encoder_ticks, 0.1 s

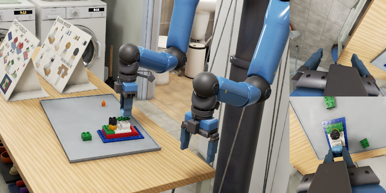R joints -9 3 109 0 -112 32, 440 -161 112, 0 -1 -100, -40 -92 1, 31. L joints 2 11 101 0 -113 -2, 496 229 130, 0 0 -100, 0 -100 0, 94. Torso joints 769. Base. Camera 1514 973 808, -67 -65 -38, -71 70 7
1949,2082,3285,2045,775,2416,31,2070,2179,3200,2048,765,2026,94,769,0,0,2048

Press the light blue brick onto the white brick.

1949,2081,3282,2045,779,2416,20,2070,2179,3200,2048,765,2026,94,769,0,0,2048
